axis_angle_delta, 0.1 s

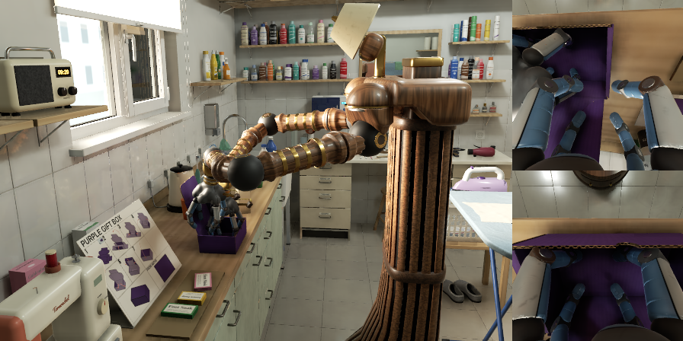R 653 -22 902, 0 0 -100, 70 71 0, 84, tips 0 -52 180, 51 0 179, 0 52 179, -52 0 179. L 700 103 1006, 21 -14 -97, -68 69 -24, 76, tips 0 49 179, 50 0 179, 3 -46 178, -50 0 179. Base. Camera 176 1763 1631, 18 -96 -23, -98 -18 -3

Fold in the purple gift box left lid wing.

right position: -0.2 -0.2 -1.3; rotation: 0.26 0.86 0.44 0.3; gripper: 9.2; thumb: 0.0 -0.3 0.1; index: 0.4 0.0 0.2; middle: 0.0 0.5 0.2; ring: -0.2 0.0 0.1
left position: -1.7 0.7 -0.1; rotation: 0.03 -1.00 0.01 3.9; gripper: 8.2; index: 0.0 0.0 -0.1; middle: -0.2 -0.6 0.1; ring: 0.0 0.0 -0.1
base: 0.0 0.0 0.0
